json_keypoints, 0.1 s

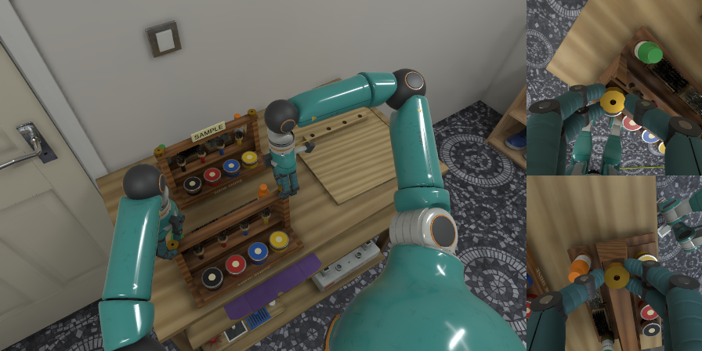R 425 -259 184, -6 2 -100, -80 59 6, 19, tips 0 -18 146, 12 18 147, -12 19 146. L 573 12 183, -1 0 -100, 14 -99 0, 17, tips 0 18 145, 12 -17 146, -12 -16 146. Base. Camera 198 233 924, 31 -53 -79, -87 -49 -1
{"right": {"points": [432.4, -261.0, 304.0, 440.4, -270.8, 183.1, 409.0, -247.6, 185.5], "thumb": [0.0, -17.7, 146.0], "index": [11.5, 18.4, 146.7], "middle": [-11.5, 18.7, 146.4]}, "left": {"points": [574.3, 12.6, 303.4, 576.0, -6.1, 183.5, 570.7, 30.7, 183.4], "thumb": [0.0, 18.0, 144.6], "index": [11.5, -16.9, 145.9], "middle": [-11.5, -15.8, 145.8]}, "base": [0.0, 0.0, 0.000]}

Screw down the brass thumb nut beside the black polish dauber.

{"right": {"points": [429.1, -264.8, 303.5, 428.5, -270.5, 183.0, 418.6, -248.5, 184.5], "thumb": [0.0, -13.8, 144.7], "index": [11.5, 15.3, 146.3], "middle": [-11.5, 16.9, 145.2]}, "left": {"points": [574.4, 14.0, 303.4, 569.1, 2.8, 183.5, 576.8, 23.9, 183.3], "thumb": [0.0, 6.8, 140.5], "index": [11.5, -9.0, 143.9], "middle": [-11.5, -9.2, 143.8]}, "base": [0.0, -0.1, 0.000]}
